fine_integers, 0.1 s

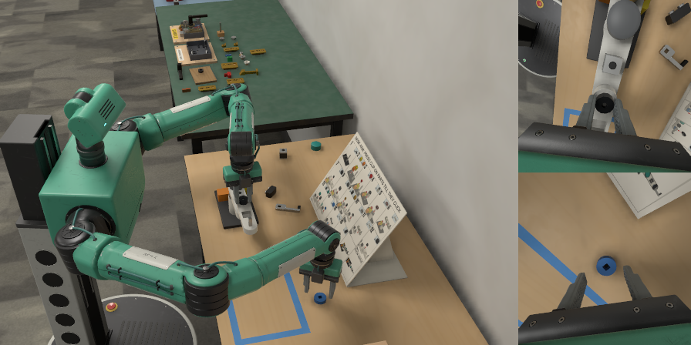R 705 -180 42, 0 1 -100, 96 -27 0, 60. L 471 80 162, 0 2 -100, 95 31 0, 28. Base. Camera 607 -1343 1325, -5 80 -60, 100 5 -1
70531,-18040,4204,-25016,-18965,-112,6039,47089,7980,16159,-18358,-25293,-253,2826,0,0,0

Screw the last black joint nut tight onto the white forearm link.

70554,-18029,4177,-25017,-18966,-105,6039,47104,8058,16080,-18351,-25286,-248,3827,7,12,-1
